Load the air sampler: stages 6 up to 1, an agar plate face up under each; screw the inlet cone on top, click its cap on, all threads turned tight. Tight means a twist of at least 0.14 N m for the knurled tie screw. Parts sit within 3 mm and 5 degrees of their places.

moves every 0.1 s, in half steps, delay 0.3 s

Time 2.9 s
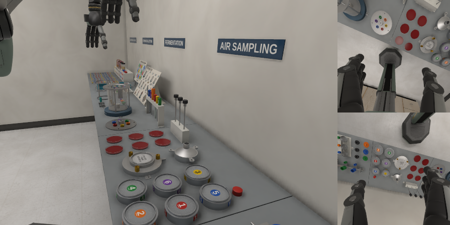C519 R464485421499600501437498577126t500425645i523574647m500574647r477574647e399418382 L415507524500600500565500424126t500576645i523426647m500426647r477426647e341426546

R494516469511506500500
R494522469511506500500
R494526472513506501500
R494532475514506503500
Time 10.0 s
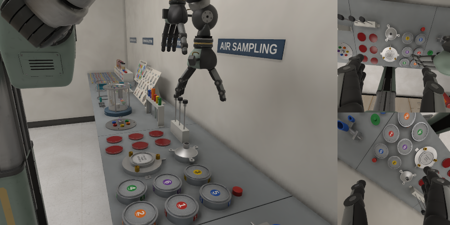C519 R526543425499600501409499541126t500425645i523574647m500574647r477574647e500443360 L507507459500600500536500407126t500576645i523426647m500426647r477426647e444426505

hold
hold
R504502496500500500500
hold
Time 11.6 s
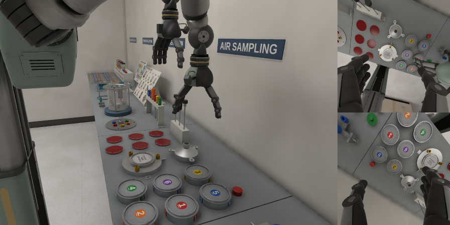C519 R522559423500600500409500542125t500428645i523571647m500571647r477571647e506454358 L499521463500600500563500423108t500564645i523438647m500438647r477438647e448434517

R466592495501502499500t500498499i500500499m500500499r500500499e521590501 L441582523499446501500t500495499
R465594493500504500500i500500499m500500499r500500499e517588503 L441582523500446500500t500496500i500501500m500501500r500502500
R465594493e511578511 L439582522501446501500t500489502i500505501m500505501r500506501
R465592493499502499500i500501500m500501500r500501500e509568520 L439582522501446501500t500499500i500501500m500501500r500501500
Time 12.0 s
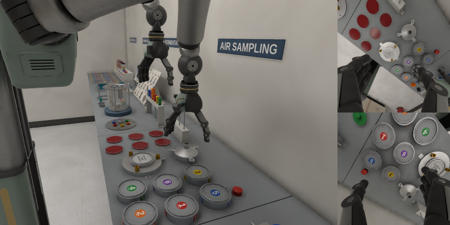C519 R514579422500600500410500544120t500431646i523569647m500569647r477569647e511467360 L486540468500600500589500454107t500565646i523440647m500440647r477440647e450445529

R463588495500502497500 L441580523500446500500t500497500i500502500m500502500r500502500
R463574495501502499500e500570503 L441578523500448500500t500492500i500505500m500505500r500504500e503556528
R465562493e496566496 L441582523499446501500t500501500i500499500m500499500r500499500e502558521
R474540495 L444582523500446500500t500503499r500497500
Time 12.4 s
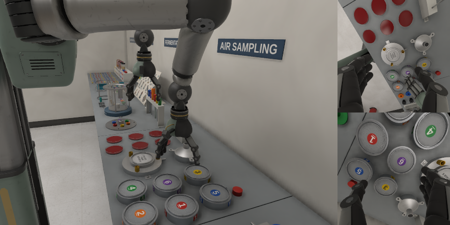C519 R507600421500600499411500546122t500429645i523569646m500569646r477569646e514485362 L474558473499600500600501494097t500558646i523443647m500443647r477444647e452457536

R486520497 L446580520500446500500
R493506499 L455580520500448500500i500498499m500498499
L462582522501448501500
L461582523500446503500
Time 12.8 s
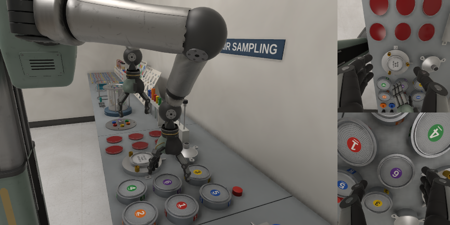C519 R500614420500600500412500547123t500429645i523569647m500569647r477569647e514497362 L462577478499600499594501534096t500557646i523443647m500443647r477444647e453470542

L456580522500446500500
L447580523500446500500
L439580522500450500500e451588536
L435572521500468500500e441586535
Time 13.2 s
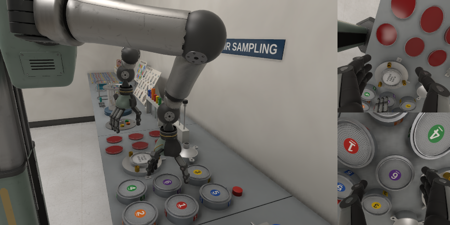C519 R499615420500600500412500547123t500429645i523569647m500569647r477569647e513498362 L453595483499600499572502569100t500560645i523442646m500442646r477442647e451487547

L438560518500486500500e434578533
L453540510e448552525
L470520505
L486506500
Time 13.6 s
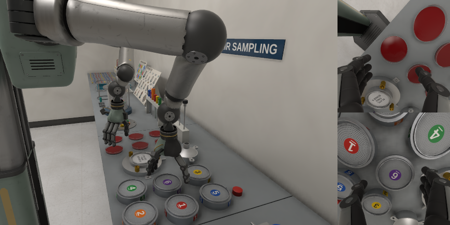C519 R499615420500600500412500547123t500429645i523569647m500569647r477569647e513498362 L441613488499600499545502590100t500560645i523441646m500441646r477442647e441505553

hold
L499498499
hold
hold
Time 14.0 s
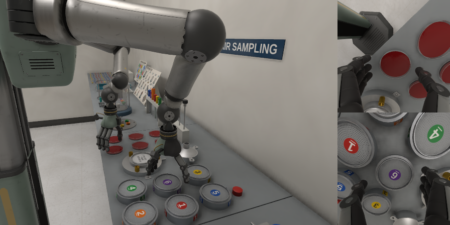C519 R499615420500600500412500547123t500429645i523569647m500569647r477569647e513498362 L434619490499600499543502590100t500560645i523441646m500441646r477442647e434513557

hold
R500498497
L499498499
hold
hold
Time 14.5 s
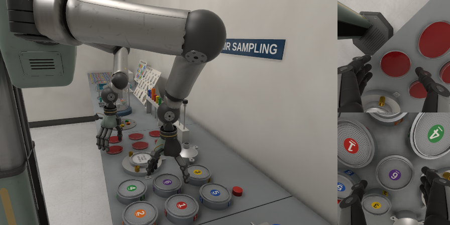C519 R499615420500600500412500547123t500429645i523569647m500569647r477569647e514498362 L434619490499600499543502590100t500560645i523441646m500441646r477442647e434513557

L503506497
L507514499
L507522499
L504528499t500497500i500502500m500502500r500500499
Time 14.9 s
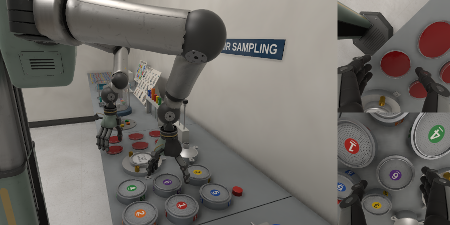C519 R500615419500600500412500547123t500429645i523569647m500569647r477569647e513498362 L434619489499600499543502590100t500560645i523441646m500441646r477442647e434513557

L500522500t500493500i500506500m500506500r500504500
L497512500t500490500i500509500m500509500r500507500
L499504499t500490500i500511500m500511500r500510500
Li500511500m500511500r500511500
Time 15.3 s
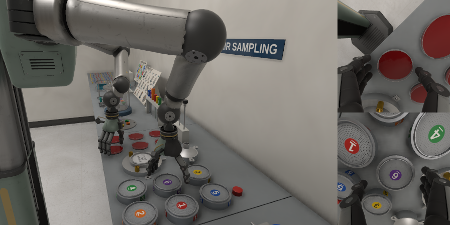C519 R500615419500600500412500547123t500429645i523569647m500569647r477569647e513498362 L435624489499600499543502590098t500559645i523442646m500442646r477442647e434516556

Lt500499500i500506500m500501500r500510500
Lt500507500i500505500r500505500
Lt500502500i500501500m500502500r500499500
Lt500496500i500503500m500504500r500499500
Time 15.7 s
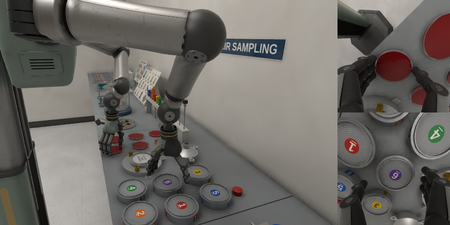C519 R500615419500600500412500547123t500429645i523569647m500569647r477569647e513498362 L435625489499600499543502590083t500551645i523454646m500450646r477453647e434517555

Lt500488500i500506500m500508500r500505500
Lt500487500i500507500m500509500r500507500
L497496500i500507500m500510500r500507500
L497486500t500488500i500508500
L503470497i500507500
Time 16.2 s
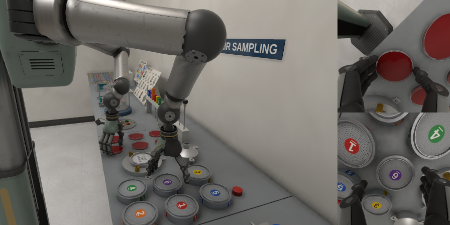C519 R500615419500600500412500547123t500429645i523569647m500569647r477569647e513498362 L435625489499600499543502590083t500552645i523457646m500452646r477455647e434517555

L520452483
L538442467
L555446453e569468455
L567456443e574470441
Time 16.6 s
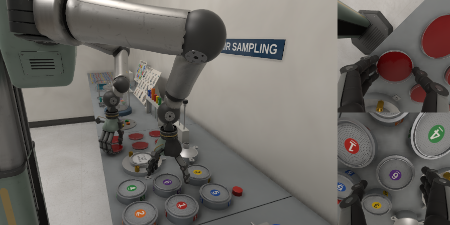C519 R500615419500600500412500547123t500429645i523569647m500569647r477569647e513498362 L436622489499600498543502590081t500552645i523459647m500453646r477458647e434515556

L574472435e569482436
L574486433e559494434
L574496435e550500434
L574502435e546500430
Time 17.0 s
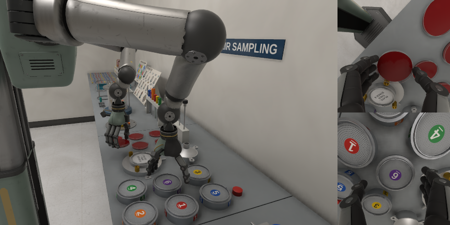C519 R500615419500600500412500547123t500429645i523569647m500569647r477569647e513498362 L447611480499600499543502590081t500552645i523459647m500453646r477458647e447508547

L567506443
L556506451500500497500
L535504470
R499498501 L517504486
